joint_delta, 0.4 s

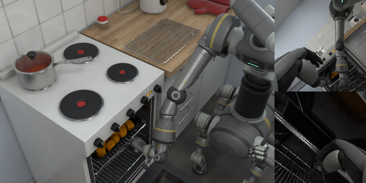R joints 76 16 -108 31 24 -95 146, 623 -399 543, 0 -67 -75, 0 -75 67, 2, tips 13 31 104, 18 48 105, 3 43 103, -10 48 102, -23 50 92. L joints 119 70 -122 106 7 55 53, 546 168 855, 0 -74 -67, 0 67 -74, 36, tips 13 -15 105, 18 -64 106, 3 -63 105, -10 -64 102, -23 -66 92. Torso joints 126. Camera 1376 237 1817, -59 -45 -67, -61 79 0

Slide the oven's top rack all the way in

R500502503502497499500505t500500500i500500500m500510504r499501500l500500500 L500500500501500500500501t500500500i500499500m500500500r500500500l500500500
